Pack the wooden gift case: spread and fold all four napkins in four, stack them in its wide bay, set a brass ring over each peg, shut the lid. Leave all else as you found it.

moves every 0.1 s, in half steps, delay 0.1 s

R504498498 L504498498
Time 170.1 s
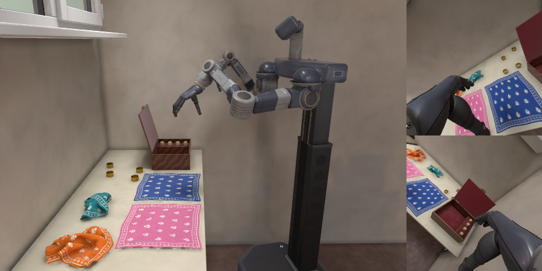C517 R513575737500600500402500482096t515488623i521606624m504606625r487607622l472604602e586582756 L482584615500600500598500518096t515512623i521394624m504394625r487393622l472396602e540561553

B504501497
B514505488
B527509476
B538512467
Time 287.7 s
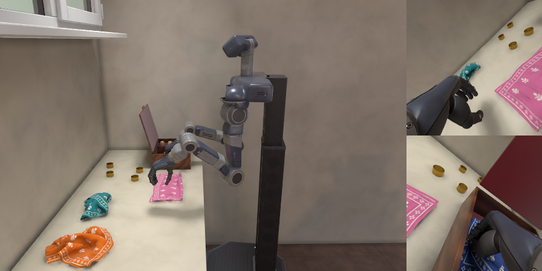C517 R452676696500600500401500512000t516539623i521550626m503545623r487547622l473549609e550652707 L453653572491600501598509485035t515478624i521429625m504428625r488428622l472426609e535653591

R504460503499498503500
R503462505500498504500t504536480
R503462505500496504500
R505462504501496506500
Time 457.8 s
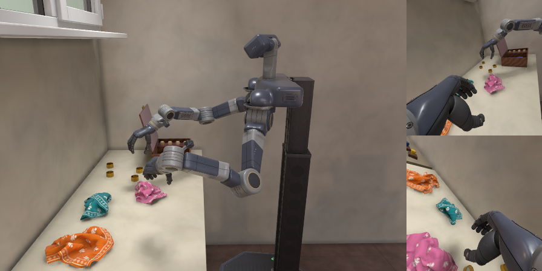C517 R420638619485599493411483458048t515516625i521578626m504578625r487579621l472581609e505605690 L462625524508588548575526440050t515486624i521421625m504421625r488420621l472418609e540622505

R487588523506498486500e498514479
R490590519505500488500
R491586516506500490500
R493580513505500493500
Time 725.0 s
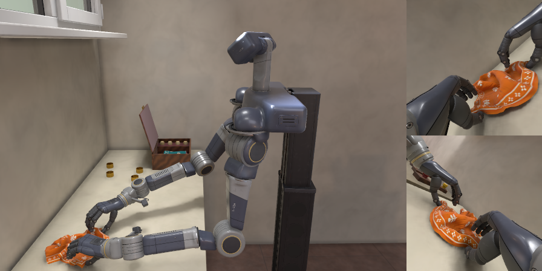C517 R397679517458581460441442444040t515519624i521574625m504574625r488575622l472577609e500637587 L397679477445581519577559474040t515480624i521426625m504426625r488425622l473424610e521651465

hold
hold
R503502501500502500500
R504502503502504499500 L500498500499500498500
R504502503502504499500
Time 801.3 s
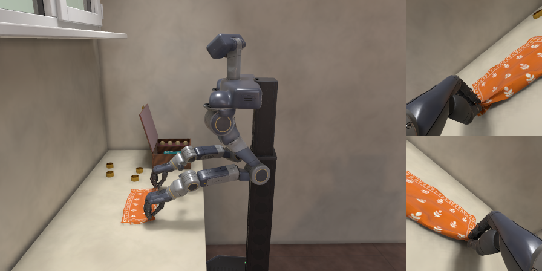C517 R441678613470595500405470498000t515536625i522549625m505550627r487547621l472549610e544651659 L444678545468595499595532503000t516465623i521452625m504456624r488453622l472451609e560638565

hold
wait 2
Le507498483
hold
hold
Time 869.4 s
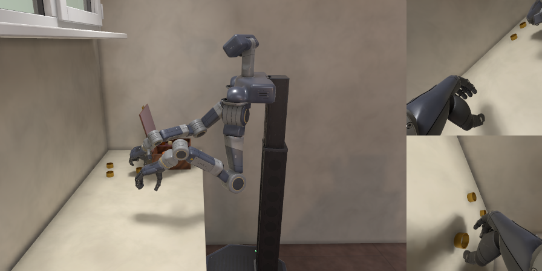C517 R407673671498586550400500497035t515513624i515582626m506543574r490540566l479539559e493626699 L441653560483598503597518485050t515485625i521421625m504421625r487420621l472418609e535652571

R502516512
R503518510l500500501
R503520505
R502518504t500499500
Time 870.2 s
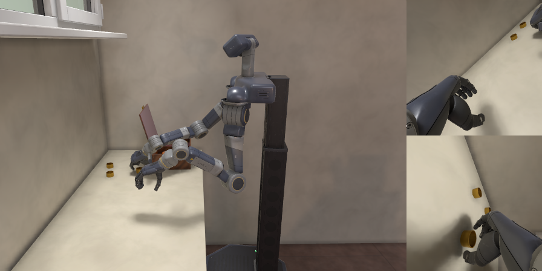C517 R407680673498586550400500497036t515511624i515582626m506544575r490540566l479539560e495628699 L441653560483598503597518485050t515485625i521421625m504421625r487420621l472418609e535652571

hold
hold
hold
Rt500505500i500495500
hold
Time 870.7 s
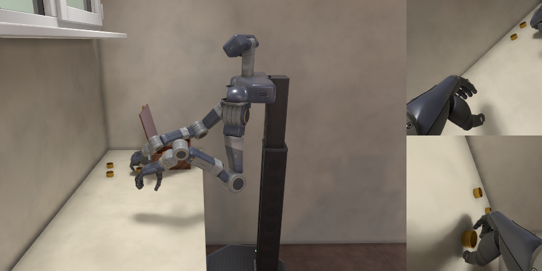C517 R407680673498587550400500497033t515513624i515580626m506544575r490540566l479539560e495628699 L441653560483598503597518485050t515485625i521421625m504421625r487420621l472418609e535652571

Ri500495500
Rt500504500i500495500
Rt500504500i500495500
Ri500494500
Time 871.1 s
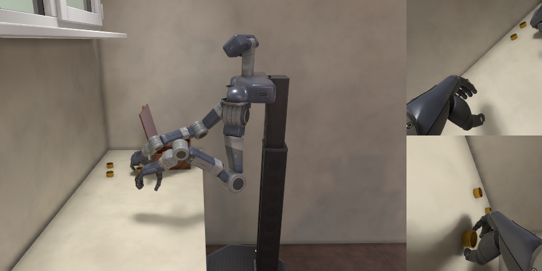C517 R407680673498587550400500497025t515518624i515574626m506544575r490540566l479539560e495628699 L441653560483598503597518485050t515485625i521421625m504421625r487420621l472418609e535652571

Rt500504500i500494500
Rt500504500i500494500
Rt500501500i500498500
Rt500506499i501493498m500500498l500500499
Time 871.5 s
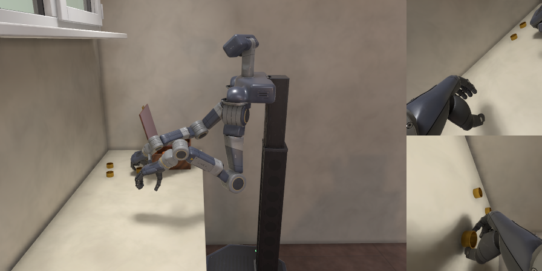C517 R407680673498587550400500497023t515519625i515572626m506544575r490540566l479539560e495628699 L441653560483598503597518485050t515485625i521421625m504421625r487420621l472418609e535652571

Rt501512498i502488497m500500497r500500497l501500497
Rt501515497i502485496m500500497
Ri501487497m500500497r500500497
Rt501515497i501485497m500500497r500500497l501500497
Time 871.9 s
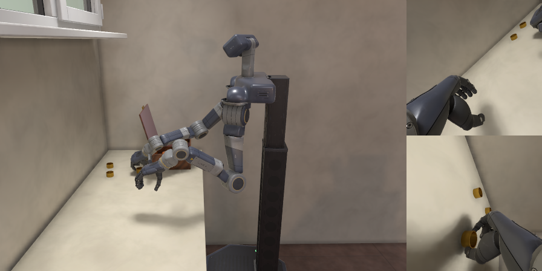C517 R407680673498587550400500497021t515520624i516570625m506544571r490540563l479539557e495628699 L441653560483598503597518485050t515485625i521421625m504421625r487420621l472418609e535652571

Rm500500497r500500497
Rm500500497r500500497
Ri502485496m500500497r500500497l500500498
hold
Rm500500497r499501498l500501498
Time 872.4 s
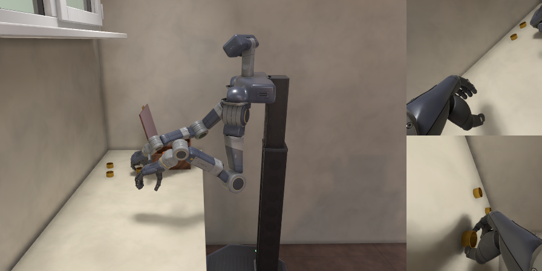C517 R407680673498587550400500497021t516520624i515570625m506544566r491539559l479539553e495628699 L441653560483598503597518485050t515485625i521421625m504421625r487420621l472418609e535652571

hold
hold
R501486497t500515497m500501498r500501499l500501499
R503472494
R505458484
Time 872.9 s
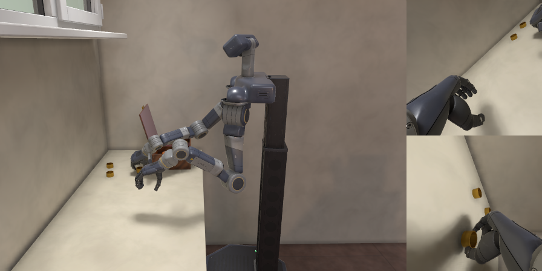C517 R407678672498587550400500497022t515520624i515570625m506545563r490541557l479541552e495628699 L441653560483598503597518485050t515485625i521421625m504421625r487420621l472418609e535652571

R511448474r500501499l500501499
R523444458500502500500
R534448450
R546448455500504500500r499501499
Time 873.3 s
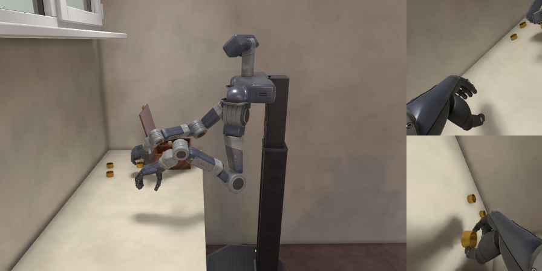C517 R413665663499587550400499498022t515520624i515570625m506545563r490542556l478542551e493626697 L441653560483598503597518485050t515485625i521421625m504421625r487420621l472418609e535652571

R555446468500506500500e494494497
R563448482499508498500
R570450490499510498500
R573456493502512499500
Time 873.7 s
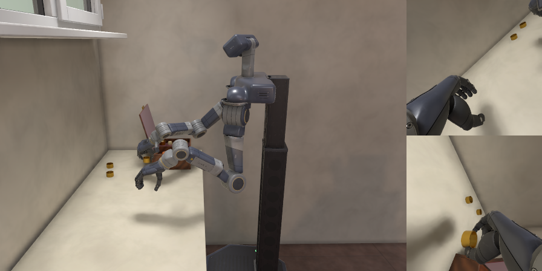C517 R425656659501587549400500503022t515520624i515570625m506545563r490542556l478542551e493627697 L441653560483598503597518485050t515485625i521421625m504421625r487420621l472418609e535652571

R574460494502514499500
R573466502500520500500
R566472510500522500500e514518484
R545482521499520498500e544548459
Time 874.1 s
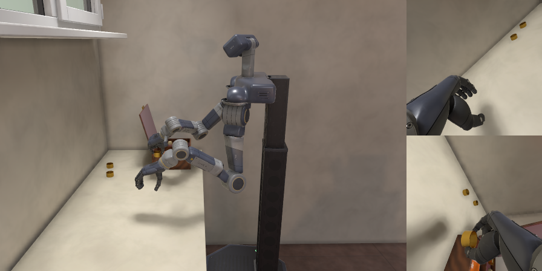C517 R440648659507587549401499516022t515520624i515570625m506545563r490542556l478542551e496630695 L441653560483598503597518485050t515485625i521421625m504421625r487420621l472418609e535652571

R528492535501516497500e559558453
R522500545504514498500e550542471
R517498550502514499500e540528485
R518496563500518500500e535524497
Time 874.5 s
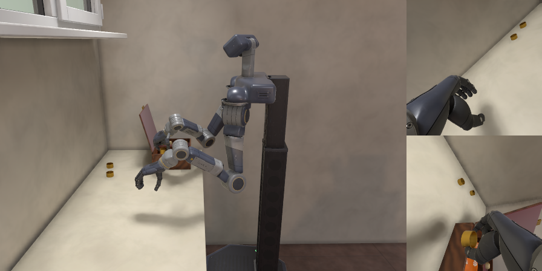C517 R445647667514587548404500527022t515520624i515570625m506545563r490542556l478542551e507640688 L441653560483598503597518485050t515485625i521421625m504421625r487420621l472418609e535652571

R519496578500520500500e534522504
R516498585502518499500
R512498586502516499500
R510496586501516502500
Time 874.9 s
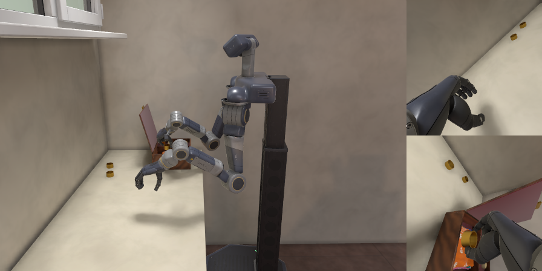C517 R448646685520587546408500540022t515520624i515570625m506545563r490542556l478542551e513643691 L441653560483598503597518485050t515485625i521421625m504421625r487420621l472418609e535652571

R508496587501516502500
R505498586500516500500
R502500585500514500500
R500500584500514500500
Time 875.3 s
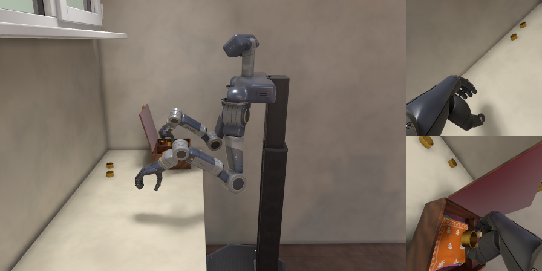C517 R449646703525587543414500551022t515520624i515570625m506545563r490542556l478542551e517645695 L441653560482598503597518485050t515485625i521421625m504421625r487420621l472418609e535652571

R498500585502514499500
R496502586503512501500
R495504584501510502500
R497506583500510500500
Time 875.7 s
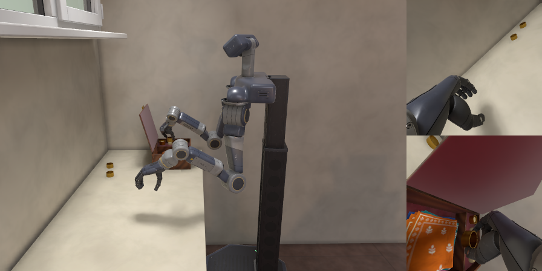C517 R448647722529587540419500559022t515520624i515570625m506545563r490542556l478542551e518644700 L441653560483598503597518485050t515485625i521421625m504421625r487420621l472418609e535652571

R494508582500510500500
R492512583500508500500
R491516580501506502500
R490524566501504502500
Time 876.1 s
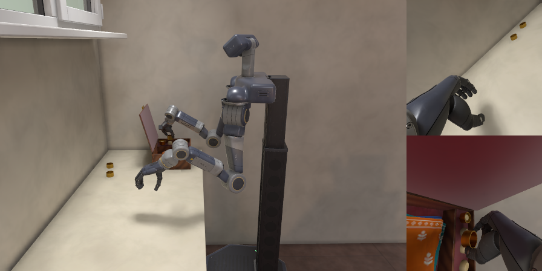C517 R446651742532587538423500564022t515520624i515570625m506545563r490542556l478542551e517643704 L441653561482598503597518485050t515485625i521421625m504421625r487420621l472418609e535652571

R492530552
R492526536501502502500
R496518522
R498508510
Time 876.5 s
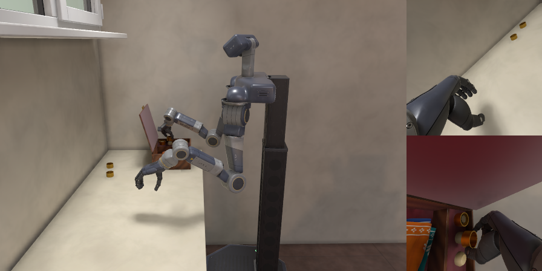C517 R444656749532587538424500565022t515520624i515570625m506545563r490542556l478542551e518643705 L441653561482598503597518485050t515485625i521421625m504421625r487420621l472418609e535652571

hold
R502498499
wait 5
R502500499
R502502499
R503504501
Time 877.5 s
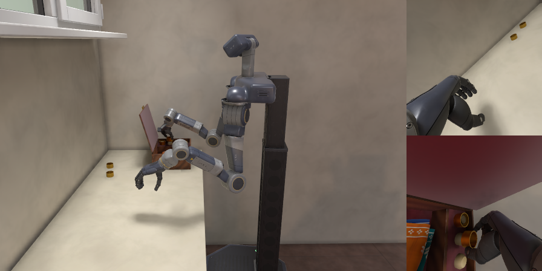C517 R444656749532587538424500565022t515520624i515570625m506545563r490542556l478542551e518643705 L441653561483598503597518485050t515485625i521421625m504421625r487420621l472418609e535652571

R505506502
R505508502e504500507
R503508501
R502508499
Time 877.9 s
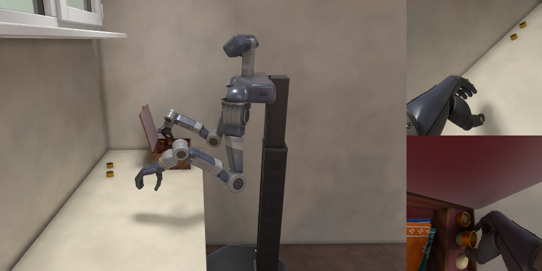C517 R444658749532587538424500565022t515520624i515570625m506545563r490542556l478542551e519644706 L441653561483598503597518485050t515485625i521421625m504421625r487420621l472418609e535652571

R502510499
R502508499
R502506499
R502504499
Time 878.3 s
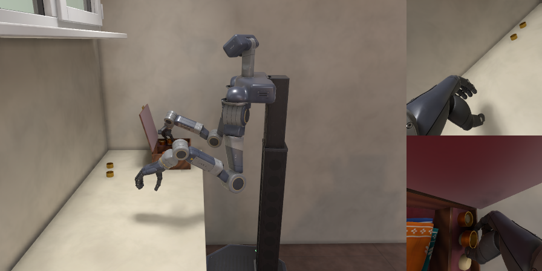C517 R444660749532587538424500565022t515520624i515570625m506545563r490542556l478542551e520644705 L441653561483598503597518485050t515485625i521421625m504421625r487420621l472418609e535652571

R502504499
hold
hold
hold
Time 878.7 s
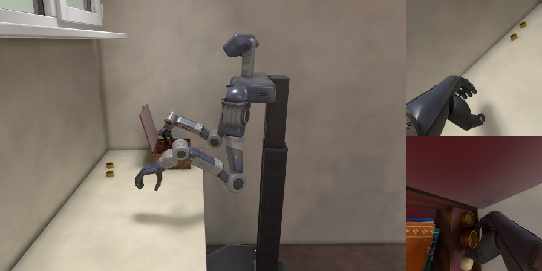C517 R444661749532587538424500565023t515520625i515571626m506545563r490542556l478542551e520644705 L441653561483598503597518485050t515485625i521421625m504421625r487420621l472418609e535652571

Rt500508499i501493499
Rt500501500i500499500
Rt500498500i500501500
Rt500497500i500502500
Rt500496500i500503500
Ri500504500
Rt500499500i500504500m500499503r500499502l500499501
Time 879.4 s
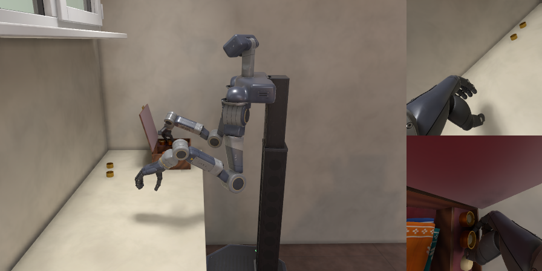C517 R444661749532587538424500565028t515516625i515574626m506545563r490542556l478542551e520644705 L441653561482598503597518485050t515485625i521421625m504421625r487420621l472418609e535652571

Rm500500506r500498506l500499504
Rt500501500m500500506r500500505l500499503
Rm500500506r500499503l501499505
Rm500499505r500500502
